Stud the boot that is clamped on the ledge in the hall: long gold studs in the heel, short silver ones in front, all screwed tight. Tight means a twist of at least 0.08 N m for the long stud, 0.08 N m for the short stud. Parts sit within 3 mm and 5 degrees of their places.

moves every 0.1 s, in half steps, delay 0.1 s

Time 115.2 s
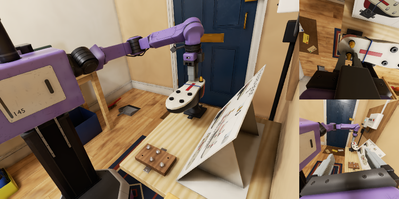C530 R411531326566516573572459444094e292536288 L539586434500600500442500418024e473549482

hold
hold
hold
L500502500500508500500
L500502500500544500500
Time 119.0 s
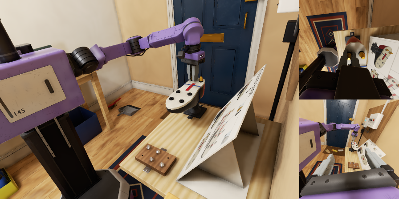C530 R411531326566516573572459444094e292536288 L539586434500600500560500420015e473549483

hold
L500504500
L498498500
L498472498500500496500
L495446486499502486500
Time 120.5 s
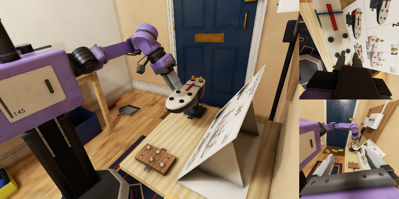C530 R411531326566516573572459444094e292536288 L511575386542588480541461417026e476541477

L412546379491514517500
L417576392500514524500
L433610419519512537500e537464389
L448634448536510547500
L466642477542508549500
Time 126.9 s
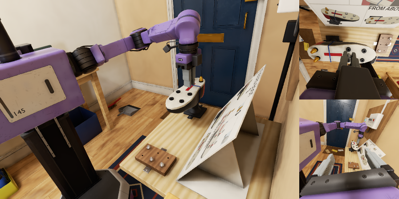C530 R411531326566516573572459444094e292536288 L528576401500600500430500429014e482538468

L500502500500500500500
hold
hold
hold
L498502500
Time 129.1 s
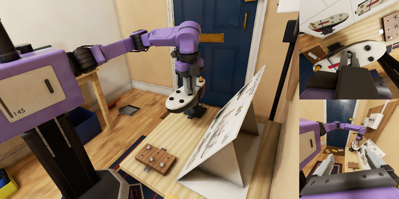C530 R411531326566516573572459444094e292536288 L528584401501600500401501488014e481540470

L500506500500634500500
L500506500500632502500
L500506500500632500500
L500506500500632500500
L500506500500634500500
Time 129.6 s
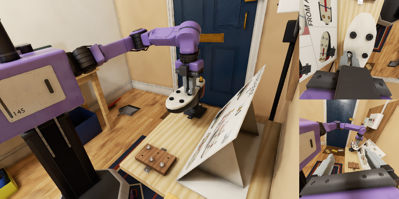C530 R411531326566515573572459444094e291536288 L528585401500600499439501580014e481539470

L500506500500634500500
L500506500500634500500
L500506500500632500500
L500506498500632500500
L500506498500632500500
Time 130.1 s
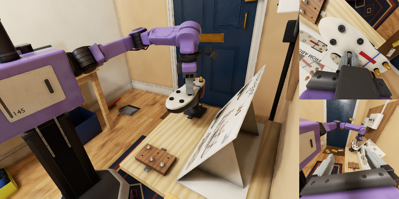C530 R411531326566516573572459444094e292536288 L528585401500600500538500593014e481538470

L500506498500634500500
L500506498500634500500e500502500
L500506498500634500500
L500506498500632500500
L500506498500632500500
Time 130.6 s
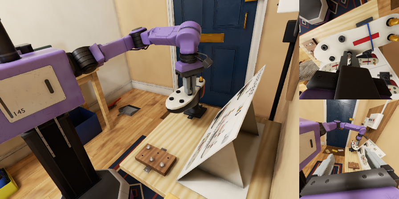C530 R411531326566516573572459444094e292536288 L528585401500600500599500514014e481538470

L498506498500634500500
L498506498500634502500
L498506498500634502500
L498506498500632502500
L498506498500630500500
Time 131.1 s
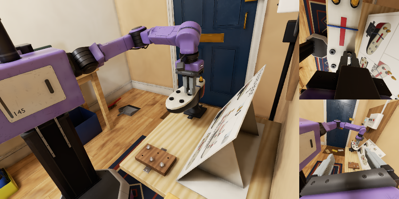C530 R411531326566516573572459444094e292536288 L528585401500600500563500422014e481536470

L498506498500620500500
L498506498500604500500
L498506498500566502500
L498506498500532502500
hold
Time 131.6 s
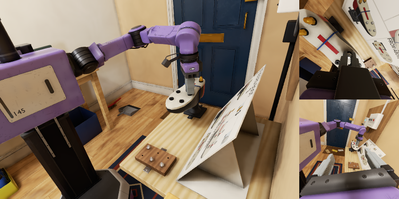C530 R411531326566516573572459444094e292536288 L528585401500600500500500400014e481536470

hold
hold
L500502500500500500500
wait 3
L500502498500500500510
hold
hold
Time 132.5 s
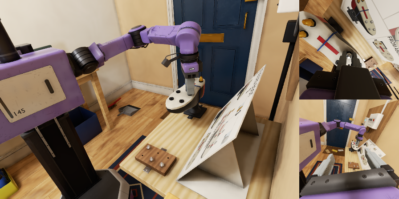C530 R411531326566516573572459444094e292536288 L528585401500600500499500400024e481535470

L500502500
L500502500500490500500
L498504500500466500500
L498504500500436500500
L498504500500404500500
L500502500500382500500
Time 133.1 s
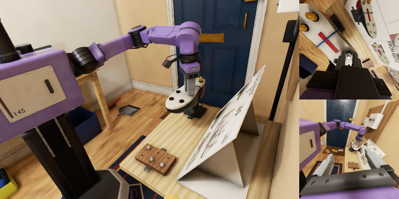C530 R411531326566516573572459444094e292536288 L528585401500600500525500403024e481536470

L500502500500372500500
L500502500500368500500
L500502500500368500500
L500500500500368500500
L500500500500368500500
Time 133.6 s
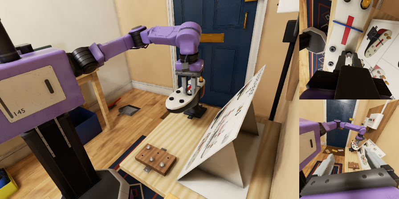C530 R411531326566516573572459444094e292536288 L528585401500600501595500470024e481536469

L500502500500368500500
L500502500500368500500
L500502500500368500500
L500502500500368498500
L498502500500370498500
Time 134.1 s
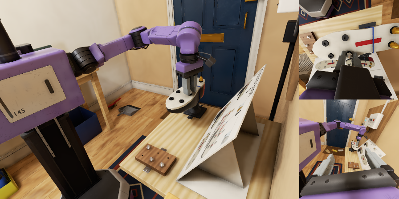C530 R411531326566516573572459444094e292536288 L528585401499600500574501567024e481537469

L498502500500370500500
L500502500500368500500
L500502500500368500500
L500502498500368500500
L500504500500368500500
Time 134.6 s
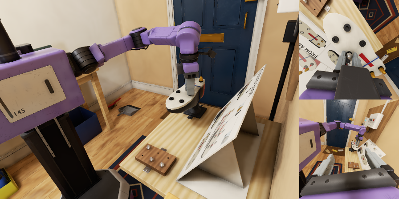C530 R411531326566516573572459444094e292536288 L528585401500600500480500598024e481538470

L500502500500378500500
L500502500500398500500e500508502
L500502500500428500500
L500504500500460500500
hold
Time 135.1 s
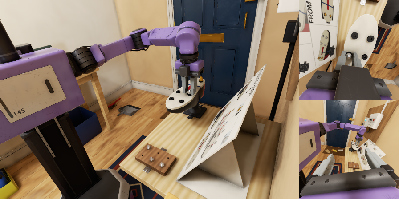C530 R411531326566516573572459444094e292536288 L528585401500600500416500554024e481539470

hold
L500502500500500500486
hold
hold
hold
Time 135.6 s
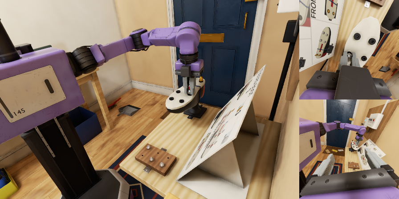C530 R411531326566516573572459444094e292536288 L528585401500600500414500550014e481539470

L500502500500510500496
L500502500500536500505
L500502500500566500500
L500502500500598500500
L500502500500618500500
L500502500500628500500
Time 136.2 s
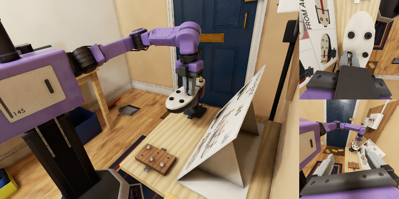C530 R411531326566516573572459444094e292536288 L528585401500600500445500583014e481539470

L500502500500630500500
L500502500500630500500
L500502498500632500500
L500502498500632500500
L500502498498632500500
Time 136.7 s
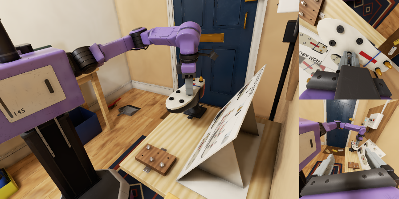C530 R411531326566516573572459444094e292536288 L528585401500600500543500590014e481537470

L500502498498632500500
L500502498500632500500
L500502498500632500500
L500502498500632500500e500500500
L500502498500632500500
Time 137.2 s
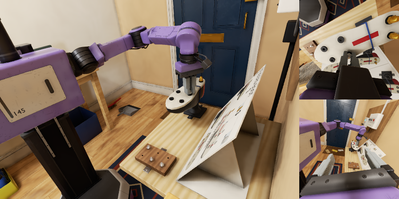C530 R411531326566516573572459444094e292536288 L528585401500600501600500509014e481536470

L498502498500632500500
L498502498500632500500
L498502498500632502500
L498502498500632502500
L498502498500622502500
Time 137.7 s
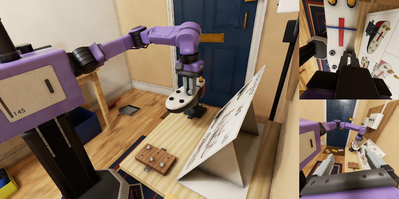C530 R411531326566516573572459444094e292536288 L528585401500600501558500419014e481536470

L498502498500602502500
L498502498500572500510
L498502498500540500500
hold
hold
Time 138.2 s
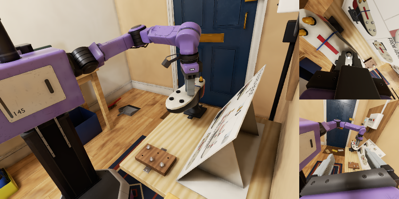C530 R411531326566515573572459444094e291536288 L528585401501600500499500400024e480535470

L500502500500490500500
L500502500500466500500
L498502500500434500500
L500502500500402500500
L500502500500382500500
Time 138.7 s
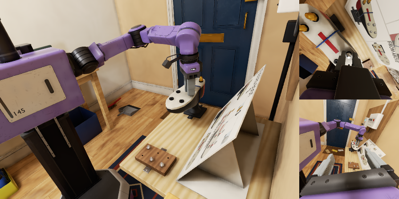C530 R411531326566516573572459444094e291536288 L528585401500600500525500403024e481535469

L500502500500372500500
L500502500500370500500
L500502500500368500500
L500502500500368500500
L498502500500368500500e502512500
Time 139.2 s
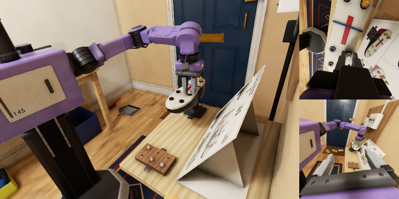C530 R411531326566516573572459444094e292536288 L528585401500600501595501470024e481536469

L500502500498368500500
L500504500500368500500
L500502500500368500500
L498502500500370500500
L498502500500370498500
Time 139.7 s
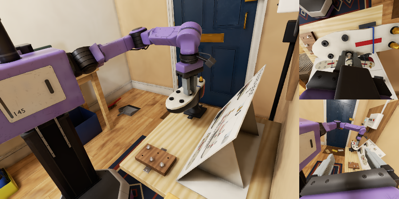C530 R411531326566516573572459444094e292536288 L528585401499600500574501567024e481538470

L500502500500368500500
L500502500500368500500
L500502500500368500500
L500502500500368500500
L500502500500368500500
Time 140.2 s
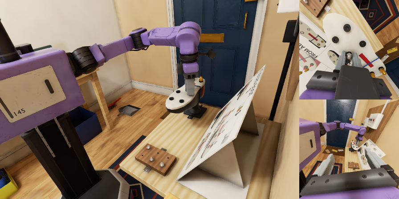C530 R411531326566516573572459444094e292536288 L528585401500600499480501598024e481539470

L500502500500378500500
L500502500500398500500
L500502500500428500500
L500502500500460500500
hold
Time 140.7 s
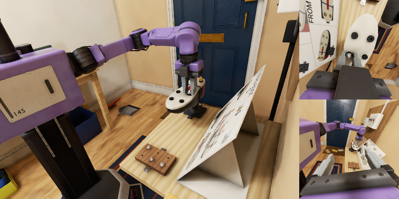C530 R411531326566516573572459444094e292536288 L528585401501600500416501554024e481539470

hold
L500502500500500500486
hold
hold
hold
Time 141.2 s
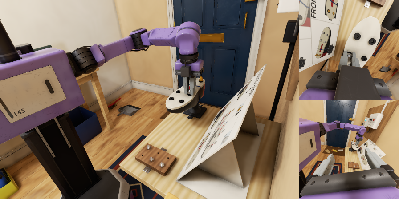C530 R411531326566516573572459444094e292536288 L528585401501600500414501551014e481539470

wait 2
L500502500500528500500
L500502500500556500500
L500502500500590500500
L500502500500612500500
L500502500500626500500
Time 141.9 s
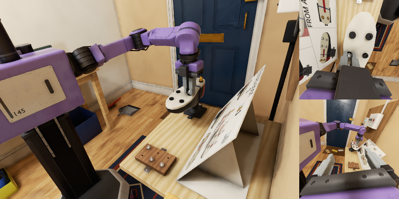C530 R411531326566516573572459444094e292536288 L528585401500600499439501579014e481539470

L500502500500632500500
L500502500500632500500
L500502498500632500500
L500502498500632500500
L500502498500632500500e500500500
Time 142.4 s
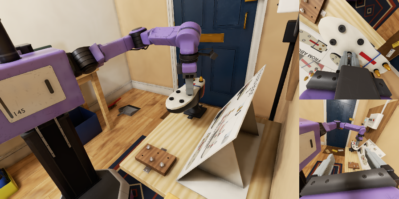C530 R411531326566516573572459444094e292536288 L528585401499600500537501593014e481537470

L500502498500632500500
L500502498500632500500
L500502498500632500500
L500502498500632500500
L500502498498632500500
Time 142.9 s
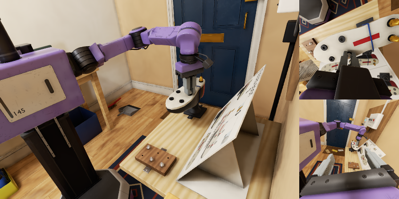C530 R411531326566516573572459444094e292536288 L528585401499600501599500515014e481537469

L498502498498632500500
L498502498500632500500
L498502498500632500500
L498502498500632500500
L498502498500628500500
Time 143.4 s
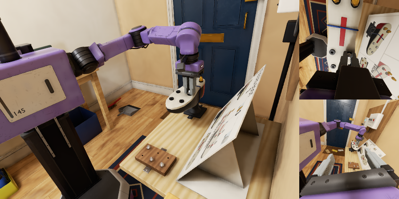C530 R411531326566516573572459444094e292536288 L528585401500600501563500422014e481536470

L498502498500608500500
L498502498500582500510
L498502498500548502500
L498502498500522502500
hold
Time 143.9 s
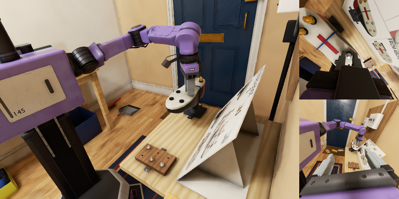C530 R411531326566515573572459444094e291536288 L528585401500600500500500400024e480535469

L500504500500492500500
L500502502500454500500
L500502500500410500500
L500502500500378500500
L500502500500368500500e502510500
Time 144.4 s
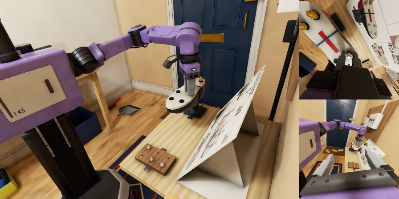C530 R411531326566516573572459444094e291536288 L528585401500600500533500406024e481535469

L500502500500368500500
L500502500500368500500
L500502500500368500500
L500502500500368500500
L500502500500368500500
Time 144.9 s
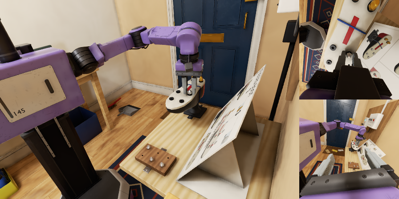C530 R411531326566516573572459444094e292536288 L528585401499600500598501482024e481537469

L500502500500368500500
L500502500500366500500
L500502500500366500500
L500502500500368500500
L498502500502368500500
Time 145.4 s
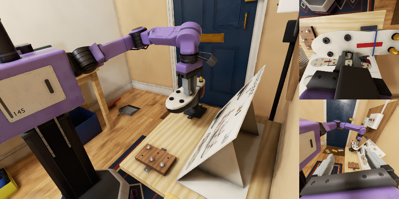C530 R411531326566516573572459444094e292536288 L528585401499600499565501576024e481538470

L498502500502368500500
L500502498500368500500
L500502498500368500500
L500502500500368500500
L500502500500366500500
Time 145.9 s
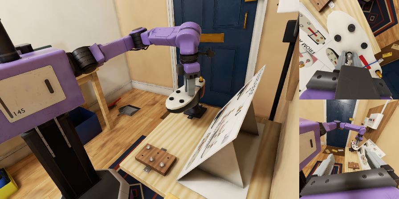C530 R411531326566516573572459444094e292536288 L528585400500600500467500594024e481538470

L500504500500366500500
L500502500500368500500
L500502500500368500500
L500502500500368500500e504508496
L500504500500370500500
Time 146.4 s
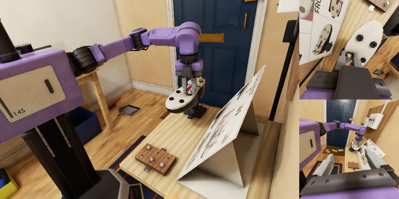C530 R411531326566516573572459444094e292536288 L528585401500600500402500519024e481539470

L500502500500390500500
L500502502500416500500
L500502500500452500500
L500502500500478500500
hold
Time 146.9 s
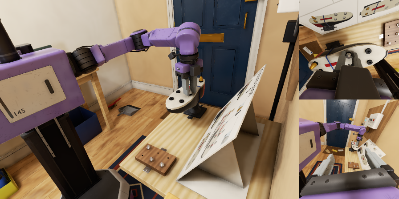C530 R411531326566516573572459444094e292536288 L528585401501600500412501452024e481540470

L500502500500500500486
hold
hold
L498502500
L498502500500504500496
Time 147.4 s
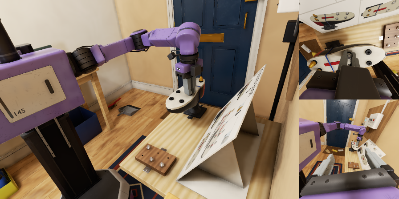C530 R411531326566516573572459444094e292536288 L528585401501600500413501451014e481540470

L498502500500526500505
L498502500500554502500
L498502500500586502500
L498502500500610500500
L498502500500624500500
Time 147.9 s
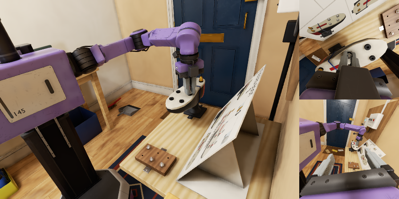C530 R411531326566516573572459444094e292536288 L528585401500600500400500496014e481540470

L498502500500628500500
L500502500500628500500
L500502500500628500500
L500502500500628500500
L500502500500628500500
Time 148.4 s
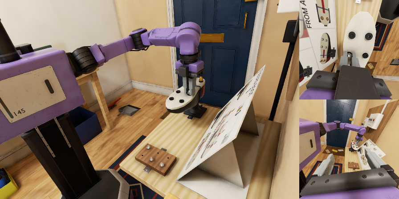C530 R411531326566516573572459444094e292536288 L528585401500600500444500583014e481539470

L500502500500628500500
L500502500500628500500
L500502500500630500500
L500502498500630500500
L500502498500628500500
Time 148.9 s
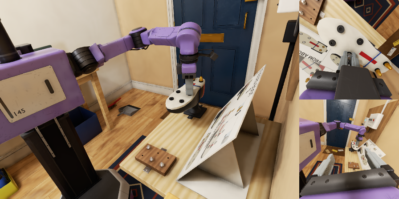C530 R411531326566516573572459444094e292536288 L528585401499600500540500591014e481537470

L500502498498628500500e502502498
L500502498498628500500
L500502498498630500500
L500502498500630500500
L500502498500628500500
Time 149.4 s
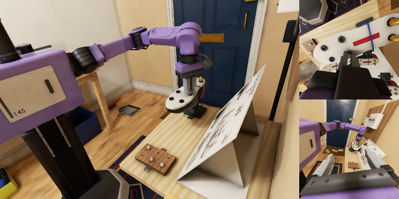C530 R411531326566516573572459444094e292536288 L528585401500600500599500514014e481537470

L500502498500628500500
L498502498498628500500
L498502498500630500500
L498502498500626500500
L498502498500616502500
